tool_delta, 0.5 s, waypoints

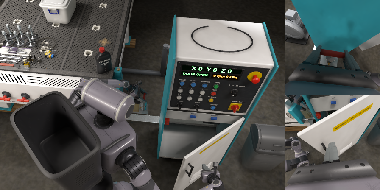R 401 1493 661, -11 60 79, 99 1 14, 0. L 62 1620 1265, 74 67 -6, -8 1 -100, 70. Camera 2263, 2 78 62, 100 -3 0

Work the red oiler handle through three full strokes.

R500499498500500500500 L532501471501500500490
